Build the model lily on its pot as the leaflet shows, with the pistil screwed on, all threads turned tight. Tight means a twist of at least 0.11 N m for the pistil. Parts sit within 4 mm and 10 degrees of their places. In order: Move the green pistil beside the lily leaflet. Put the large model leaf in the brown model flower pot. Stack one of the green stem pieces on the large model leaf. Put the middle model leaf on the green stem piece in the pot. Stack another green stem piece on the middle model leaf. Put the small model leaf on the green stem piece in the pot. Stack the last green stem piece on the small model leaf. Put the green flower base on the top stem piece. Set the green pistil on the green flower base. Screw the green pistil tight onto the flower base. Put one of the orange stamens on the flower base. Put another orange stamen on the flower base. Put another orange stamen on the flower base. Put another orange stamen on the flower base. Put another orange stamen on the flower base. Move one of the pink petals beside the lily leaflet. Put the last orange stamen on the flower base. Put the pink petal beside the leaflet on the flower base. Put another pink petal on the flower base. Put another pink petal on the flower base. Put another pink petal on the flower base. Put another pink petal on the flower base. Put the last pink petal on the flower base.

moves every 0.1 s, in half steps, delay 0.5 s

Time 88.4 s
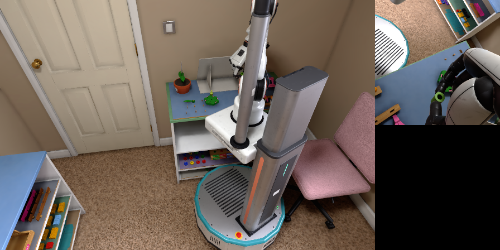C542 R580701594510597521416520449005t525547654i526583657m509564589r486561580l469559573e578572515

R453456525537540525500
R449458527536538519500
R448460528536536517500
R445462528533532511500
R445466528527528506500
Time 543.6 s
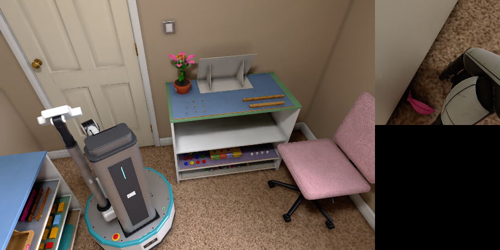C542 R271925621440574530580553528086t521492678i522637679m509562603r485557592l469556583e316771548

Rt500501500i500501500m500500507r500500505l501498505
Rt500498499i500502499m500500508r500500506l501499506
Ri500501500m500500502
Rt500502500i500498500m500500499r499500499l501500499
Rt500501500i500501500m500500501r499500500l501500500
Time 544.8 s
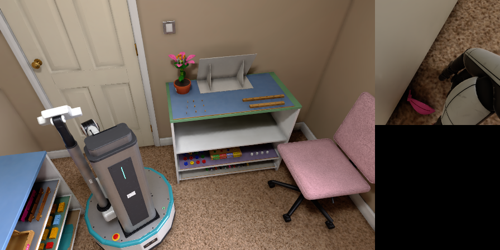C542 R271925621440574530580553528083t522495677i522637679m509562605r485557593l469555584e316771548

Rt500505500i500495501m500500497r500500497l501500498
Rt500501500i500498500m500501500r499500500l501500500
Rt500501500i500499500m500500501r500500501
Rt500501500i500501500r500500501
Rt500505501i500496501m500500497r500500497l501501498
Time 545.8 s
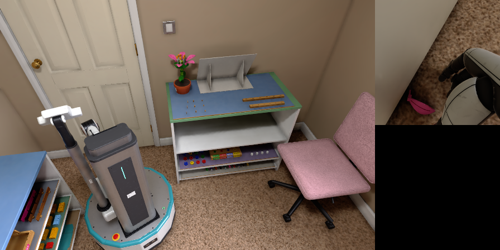C542 R271925621440574530580553528077t522500677i521634678m509562606r485557594l470555585e316771548

Rt500501500i500499500m500500504r500500503l501500503
Rt500499500i500500499m500500504r500500503l501500503
Rt500502500i500498500
Rt500505500i500496500m500500497r500500497l501500498
Rt500503499m500500501r500500501l501500501
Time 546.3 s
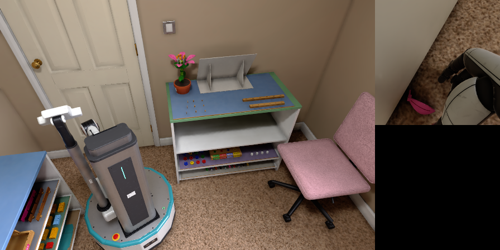C542 R271925621440574530580553528072t522503677i522631678m509562601r485557590l469556581e316771548

Rt500501500i500496500m500500501r500500501l501500501
Rt500503500i500494500m500500498r499501498l501500499
Rt500501500i499500500m500500501r499500500l501500500
Rt500505500i500497500m500500499r500500499l501500499
Rt500501500i500501500m500500502r499500502l501500502
Rt499502500i500498500r500500501
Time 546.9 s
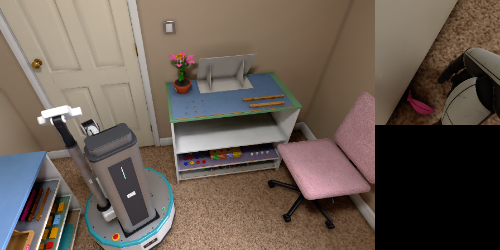C542 R271925621440574530580553528066t522506676i522626678m509562605r485557594l470556584e316771548

Rt500502500i500498500l501500501
Rt500505500i500495500m500500497r500500497l501500497
R499500501t500501500i500499500m500500501r499500500l501500500
Rt500505500i500496500m500500498r500500498l501500499
Rt500502500i500498500m500500502r500500502l501500502
R500500500t500502500i500497500m500500501r500500501l501500500
R499502501t500505500i500495500m500500497r500501497l501501497
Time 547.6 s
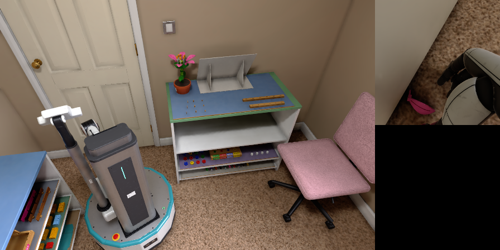C542 R271925621440574530580553528058t522512677i521621678m509562605r484557593l469556584e316771548

R496504502t500504500m500500501r500500501l501500500
R496504502t500504500i500496500m500500501r500500501
R496504502i500497500m500500502
R496504502t500505500i500495500m500500496r500501497l501501497
R496506502t500504500m500500501r499500500l501500500
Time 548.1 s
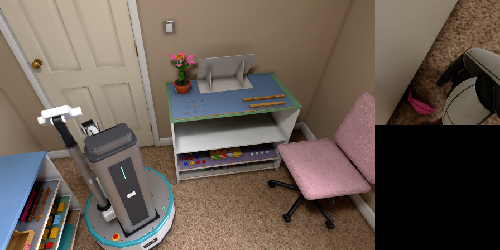C542 R271926621440575530580553528052t522516677i521616678m509562604r484557593l469556583e316772548

R497508503t500504500i500496500m500500501r500500501
R496506502t500504500i500495500
R494506503t500504500
R494506503t500505500i500495500
R496508502t500505500i500496500
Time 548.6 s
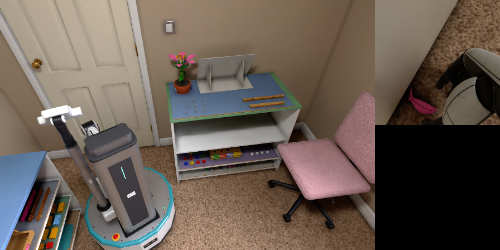C542 R270927621440575530580553528041t522522677i521609678m509562603r485557592l469556583e316774548

R496506502t500505500i500495500
R496506502t499505500i499496500
R494504503t499505500i499494500
R496506502t500504500
R496506502t500505500i500494500
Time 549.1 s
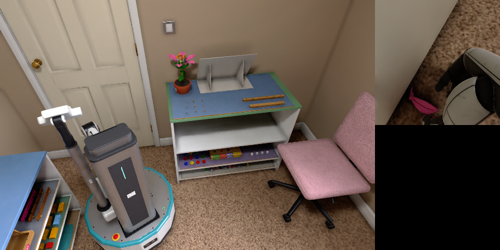C542 R268930622440575530580553528032t522529677i522602678m509562605r485557594l470555584e315777548

R496504502t500505500
R496502502t500505500i500494500
R499502501t500505500
R499502501t500502499i500497499
Rt501505499i501494499m500500498r499500497l501500498
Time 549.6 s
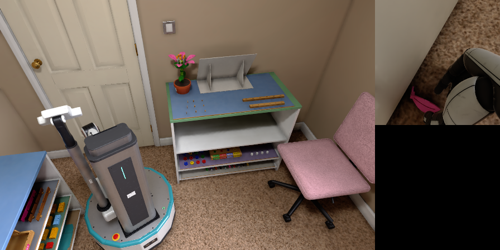C542 R267932623440575530580553528021t521536677i521595678m509562605r485557594l470555584e315780548

Rt500502500i500499500m500500501r499500500l501500500
Ri500501500
Rt500502500i500499500
Rt500501499i500496499m500500499
Rt500503499i500494499m500500496r500501496l501501497
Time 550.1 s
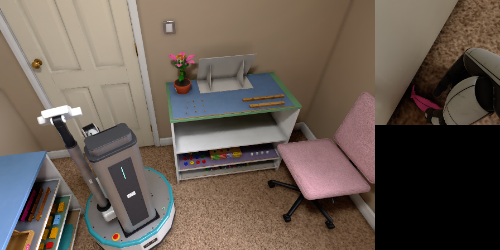C542 R266933623440575530580553528011t522542676i522588678m509562605r485557593l470555584e314782548

Rt500499500i500501500m499500500r501500500l501500500
Rt500503500i500499500m500500499r500500499l501500499
Ri500499500m500500496r500501497l501500497
Rr499500496
Rt500498501i500502501m500500503r500500503l501500503
Rt499498501i499504501m500500503r499500503l500500502
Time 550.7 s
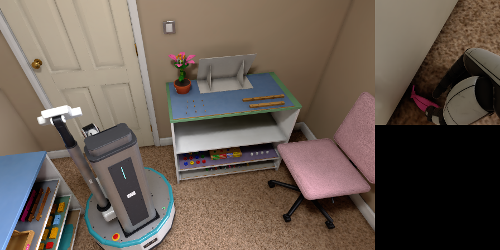C542 R267933623440575530580553528005t522546676i522584677m509562603r484558592l469556583e314782548

Rm500500503r499500503l501500503
Rm500500502r499500501l501500501
Rr500500501
hold
R496504502
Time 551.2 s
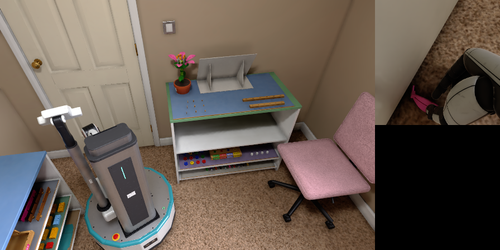C542 R267933623440575530580553528005t522547676i523585678m509561603r485557592l469556583e314782548

R492514503501500499500
R489520503
R488518505
R490516505
R493512505
R494508503
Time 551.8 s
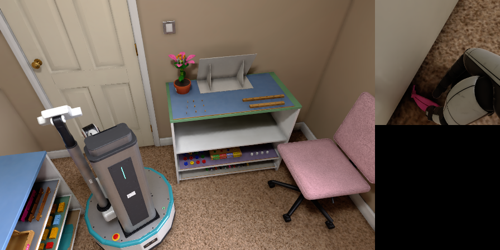C542 R266935623441575530580552528007t521546677i522587678m509562606r484557594l469556584e314784548

hold
hold
hold
Rt500505500i500496500
hold
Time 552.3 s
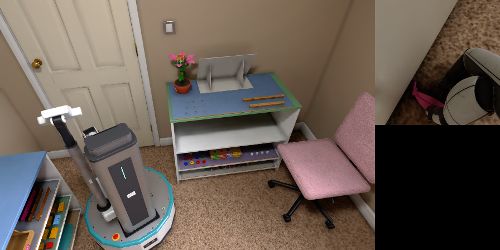C542 R263939625441575530581552528006t521546677i522586678m509562606r484557594l469556584e313790548

Rt500505500i500495500
Rt500505500i500495500
Rt500505500i500495500
Rt500505500i501495500
Rt500501499i500498499
Rt501505498i501495498m500500498r501500498l501500498
R501494499m500499495r501500496l501501496
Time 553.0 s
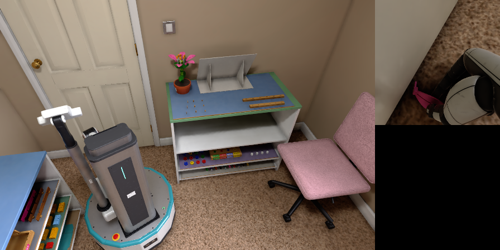C542 R263940625441575530581552528000t521551677i522582678m509562606r484557594l469556584e313790548

R503488500t501506499r501500496
R504478498m500500495r500500496l501501496
R508468497m500500495r501501496l501501497
R510462495t500505498r500501496l501501497
R510464495m500501497r500501497l500501498
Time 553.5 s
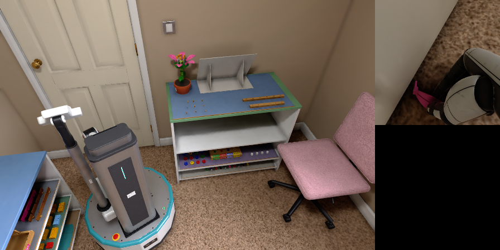C542 R263939625441575530581552528000t521554677i523578678m509562604r485557593l469556583e313790548

R507472495
Rm500501498r500501498l500500499
R500496500
hold
hold
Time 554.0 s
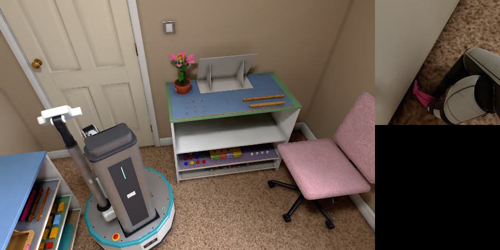C542 R265933624441575530580552528000t521554677i523578678m509561597r486558586l470557578e314783548

R522482493500510500500
R547464483499518501500
R570450477499524501500
R586448470499528501500
R592450467499530501500
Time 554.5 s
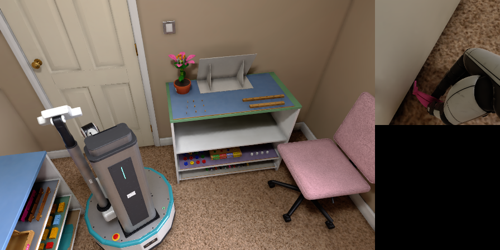C542 R265930623441575530581552528000t521554676i523578678m509563595r486559584l469558576e314779548

R595450467499530501500
R596452468499532499500
R597452467499534499500
R593454468499534501500
R595454470499536501500
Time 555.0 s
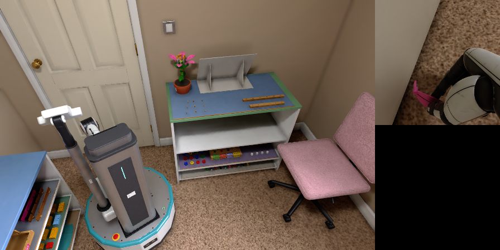C542 R285918618448574543584553509000t521554676i523578678m509563595r486559584l469558576e319761546

R595456470500538500500
R593456468500538500500
R595456467500538500500
R597454467500538500500
R596454468500538500500
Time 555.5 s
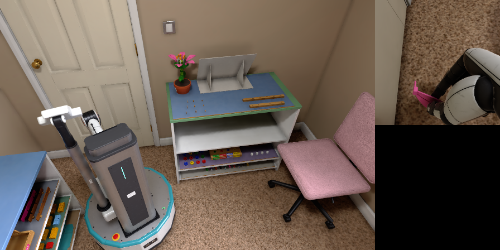C542 R309906611461574555583554485000t521554676i523578678m509563595r486559584l469558576e326747544

R595456470499538501500
R596456471500540500500
R596458471500540500500
R596458471500538500500t502505499l501500500
R596458471500538500500
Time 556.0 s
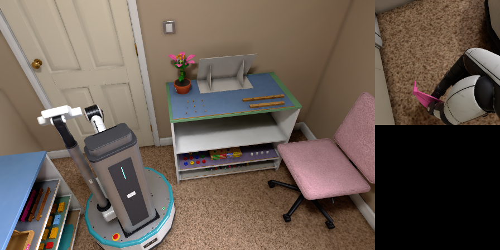C542 R338892602484573566571555456000t521554676i523578678m509563595r486559584l469558576e339731539

R595458470500538500500
R596458471501536499500
R598458472503536500500
R598458472501536501500
R599460471500534500500
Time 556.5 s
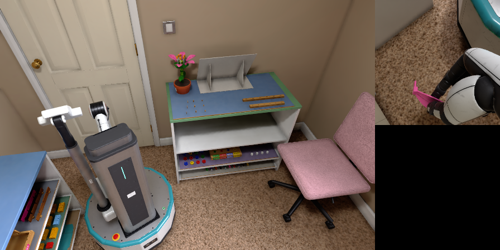C542 R365880594507573568550556434000t522554677i523578678m509563595r486559584l469558576e353721533

R596462471500532497500
R595464473501532499500
R589468476501530499500
R571480481500524497500
R547492486500518497500
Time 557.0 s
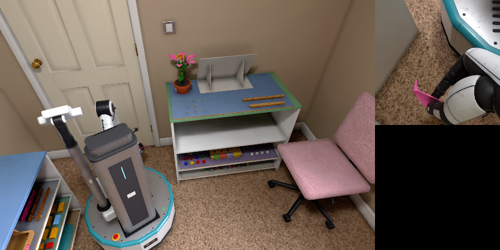C542 R392869586527573563526557422000t522554677i523578678m509563595r486559584l469558576e367713525

R522498493
R507498498
hold
hold
hold
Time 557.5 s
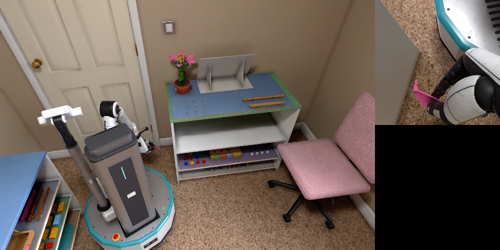C542 R414863580540573555507558419000t522554677i523578678m509563595r486559584l469558576e376710519

R500494500
R500486500e501488501
R500478500e502476504
R500472500e500470506
R500462500e500464500
R500452500e500456494
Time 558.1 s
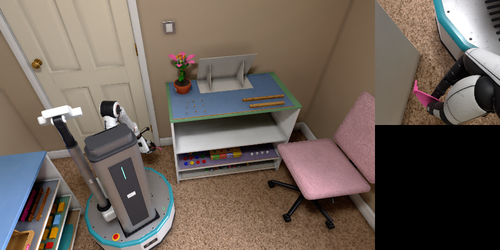C542 R415863580542573555507558418000t522554677i523578678m509563595r486559584l469558576e376710519

R500448500e500454492
R500450500e500456494
R500456500e500458500
R500460500e500460503
R500460500e501458501
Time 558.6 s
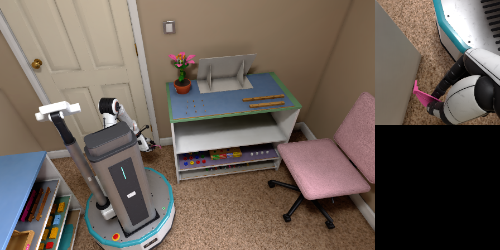C542 R415855580542572555507558419000t522554677i523578678m509563595r486559584l469558576e376701519

R500458500e500460500
R501458499e500460500
R500458500e500458500
R500456500e500458500
R500458500e500458500
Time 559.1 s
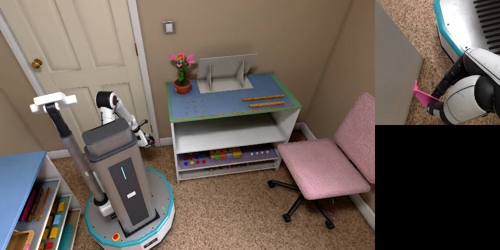C542 R415842580542573555507558418000t522554677i523578678m509563595r486559584l469558576e376689518

R500460500e500460503
R500460500e500460500
R500458500e500460500
R500458497e500458500
R500458497e500458500
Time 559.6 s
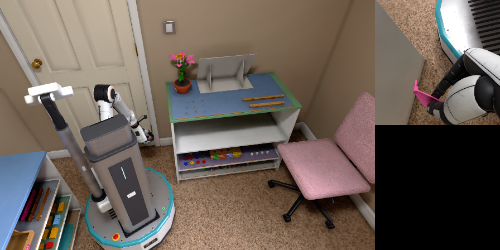C542 R415830580542573555507558419000t522554677i523578678m509563595r486559584l469558576e376678518

R500460500e500460503
R500456500e500458500
R500458500e500458500
R500458500e500460500
R500460500e500462500
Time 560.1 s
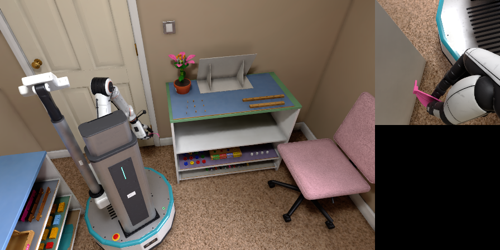C542 R415819580542573555507558418000t522554677i523578678m509563595r486559584l469558576e376666518

R500460500e500460500
R500460500e500460500
R500460500e500460500
R500462500e500462503
R500466500e502464507
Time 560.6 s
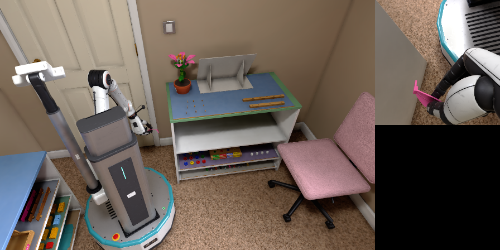C542 R415808580542573555507558418000t522554677i523578678m509563595r486559584l469558576e376655518

R500474500e501466511
R500484497e500478508
R500492497
hold
hold
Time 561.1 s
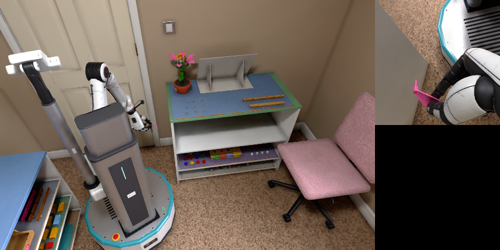C542 R415798580542573555507558418000t522554677i523578678m509563595r486559584l469558576e376645519

Rt500505498
hold
hold
R500494500
R500486500e500488500
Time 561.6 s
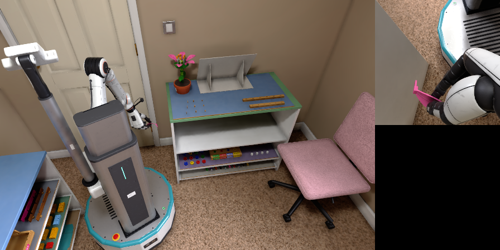C542 R415795580542573555507558418000t522554677i523578678m509563595r486559584l469558576e376642520

R500478500e501478501
R500470500e500470503
R499462499e500462500
R499454499e500456497
R501448499e500454492
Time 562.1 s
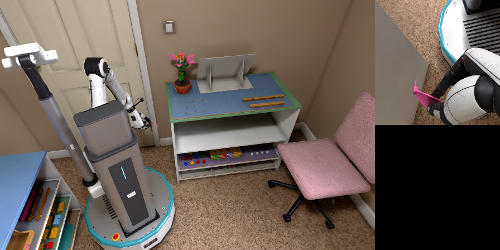C542 R415794580542572555507558419000t521554676i523578678m509563595r486559584l469558576e376641519

R501448499e501454490
R500452500e500456497
R500460500e500460503
R500460500e500460500
R500462500e500462500
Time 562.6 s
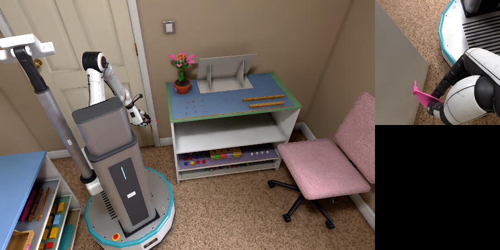C542 R415784580542572555507558419000t521554676i523578678m509563595r486559584l469558576e376630519

R500462500e500462500
R500462500e500462503
R499458499e500460500
R499460499e500460500
R501456499e500458497
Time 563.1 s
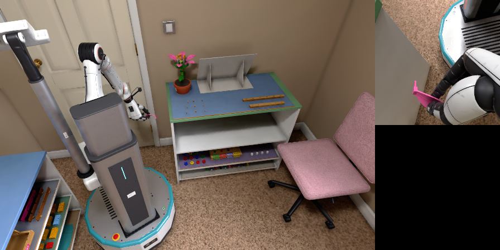C542 R415772580542573555507558419000t521554676i523578678m509563595r486559584l469558576e376619518

R501458499e500460500
R500456500e500458500
R500460500e500460503
R500458500e500460500
R500460500e500460500
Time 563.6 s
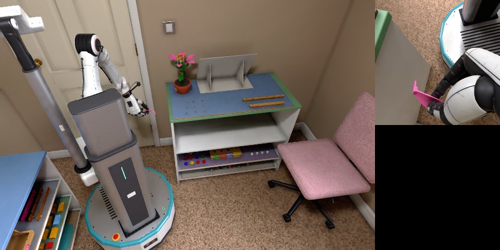C542 R415762580542572555507558419000t521554676i523578678m509563595r486559584l469558576e376610518

R499460499e500460500
R499460499e500460500
R500458500e500460500
R501462499e500462503
R501462499e500460503
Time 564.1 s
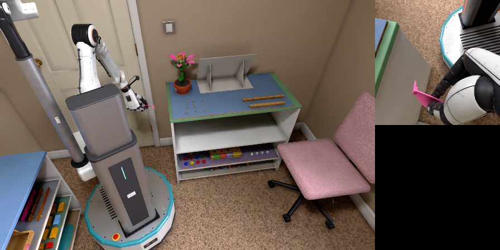C542 R415750580542572555507558419000t521554676i523578678m509563595r486559584l469558576e376597518

R500456500e500458500
R499458499e500460500
R500458500e500458500
R501464499e500462506
R500470500e501464511
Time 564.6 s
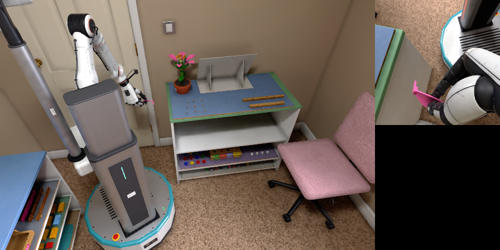C542 R415739580542573555507558418000t521554676i523578678m509563595r486559584l469558576e376586518

R499480499e500474508
R499490499e500488503
hold
hold
hold
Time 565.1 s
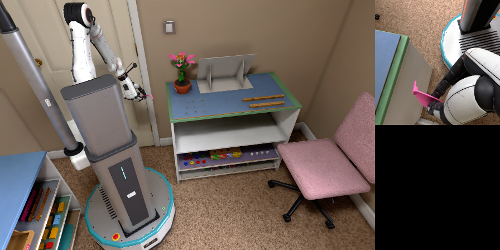C542 R415728580542572555507558419000t521554676i523578678m509563595r486559584l469558576e376575520

B498498500
B493494500
B485487500
B476479500
B469473500
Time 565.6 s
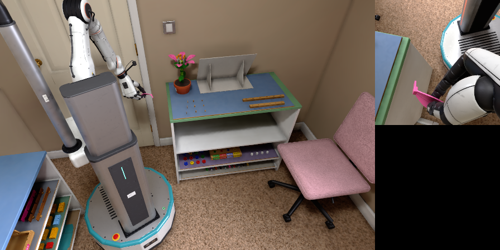C542 R415727580542572555507558419000t521554676i523578678m509563595r486559584l469558576e376574520

Rt502505499 B464468500
R501498499 B459464501
B453459501
B451457500
B449455500
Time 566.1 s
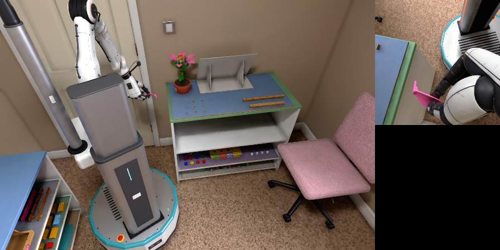C542 R427727576542572555507557418000t521554676i523578678m509563595r486559584l469558576e388574517

B450456500
B452458500
B454460501
B459464501
B463468500
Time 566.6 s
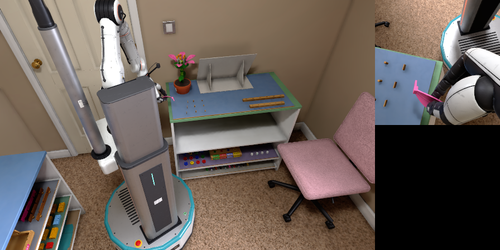C542 R460727568542572555507558419000t522554677i523578678m509563595r486559584l469558576e421574508

B469472500
B476478500
B484486500
B491493500
B496494500
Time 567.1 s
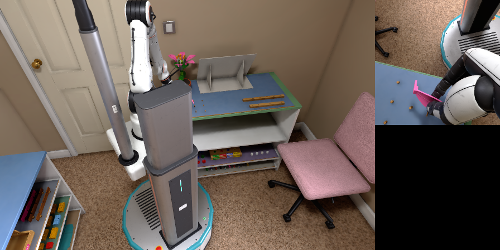C542 R488727560541573555507558419000t522554677i523578678m509563595r486559584l469558576e446574501

B496485500
R501500501500502500500 B493470500
B488457500
B486449499
B485446499
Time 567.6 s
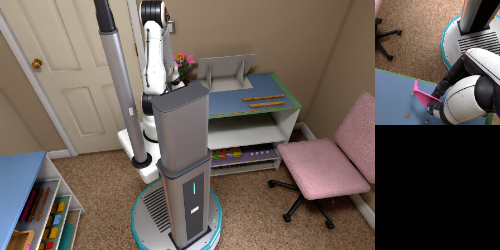C542 R500727556541573555507558419000t522554677i523578678m509563595r486559584l469558576e461574496

B486448500
B487453500
B490464500
B494478500
hold
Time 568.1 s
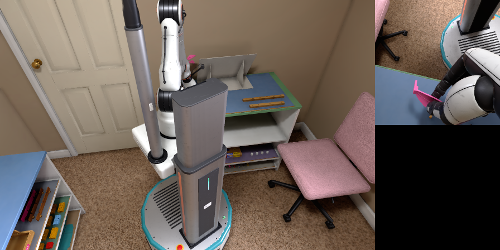C542 R523727564542572555506558419000t522554677i523578678m509563595r486559584l469558576e485574504

hold
hold
hold
hold
hold
